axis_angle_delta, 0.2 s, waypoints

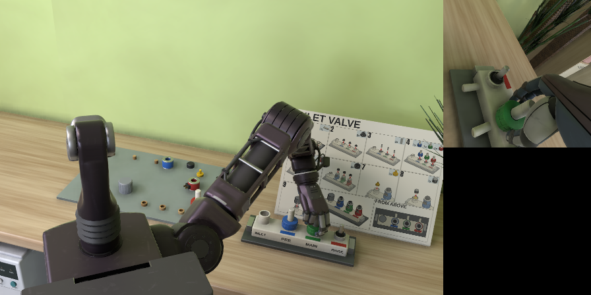R 258 -561 59, 0 0 -100, -100 1 0, 34, tips 4 17 104, 22 63 106, 6 64 106, -9 36 47, -18 35 42. Base. Camera -581 62 877, 79 -33 -51, -36 -93 5

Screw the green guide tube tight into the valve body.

position: 0.0 -0.1 0.0; rotation: 0.03 -0.08 1.00 6.0; gripper: 4.8; thumb: 0.3 -1.0 0.0; index: -0.1 0.7 -0.1; middle: 0.0 0.8 -0.1; ring: 0.0 -0.1 0.2; little: 0.0 0.0 0.2
base: 0.0 0.0 0.0
